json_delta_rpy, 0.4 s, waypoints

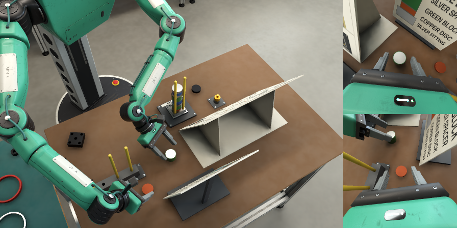R 742 -329 58, -1 71 -71, 100 1 0, 64. L 708 -154 49, 69 13 -71, 19 -98 0, 64. Camera 1061 -548 1080, -36 42 -83, 76 65 0

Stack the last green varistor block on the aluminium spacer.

{"right": {"position": {"x": -0.1, "y": 0.1, "z": 0.0}}, "left": {"position": {"x": 5.9, "y": 1.5, "z": -25.4}, "rotation": {"roll": 0.0, "pitch": -0.1, "yaw": -0.1}}}
